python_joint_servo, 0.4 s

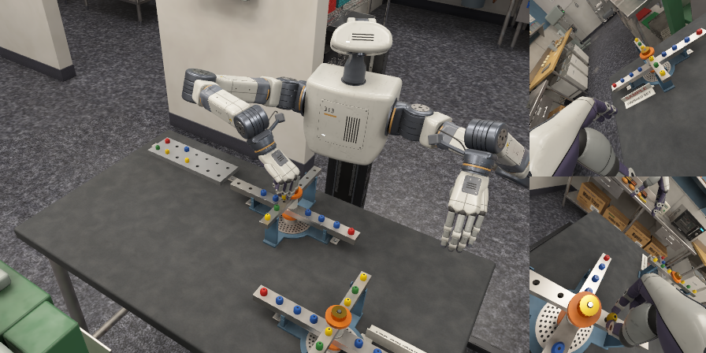R joints 112 36 -95 95 120 -60 -20, 526 -39 139, 1 1 -100, 23 97 1, 4, tips 15 32 124, 16 57 126, 6 45 64, -10 42 57, -22 41 52. L joints 96 64 -58 95 78 -94 27, 557 383 212, 0 0 -100, -100 0 0, 96, tips 15 12 123, 21 -106 124, 4 -106 125, -13 -107 122, -28 -104 102. Torso joints 545. Base. Camera 1465 308 971, -73 -32 -61, -41 91 2
right.servo_j([1.960, 0.631, -1.665, 1.662, 2.102, -1.049, -0.348])
right.gripper.move(0.004)
right.move_thumb(0.015, 0.032, 0.124)
right.move_index(0.016, 0.057, 0.126)
right.move_middle(0.006, 0.045, 0.064)
right.move_ring(-0.010, 0.042, 0.057)
right.move_little(-0.022, 0.041, 0.052)
left.servo_j([1.679, 1.123, -1.017, 1.661, 1.353, -1.649, 0.466])
left.gripper.move(0.096)
left.move_thumb(0.015, 0.012, 0.123)
left.move_index(0.021, -0.106, 0.124)
left.move_middle(0.004, -0.106, 0.125)
left.move_ring(-0.013, -0.107, 0.122)
left.move_little(-0.028, -0.104, 0.102)
torso.move(0.545)
base.move(0.000, 0.000, 0.000)

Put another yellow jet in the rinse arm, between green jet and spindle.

right.servo_j([1.936, 0.631, -1.669, 1.668, 2.087, -1.034, -0.359])
right.gripper.move(0.000)
right.move_thumb(0.016, 0.042, 0.122)
right.move_index(0.017, 0.048, 0.123)
right.move_ring(-0.011, 0.042, 0.057)
right.move_little(-0.021, 0.040, 0.052)
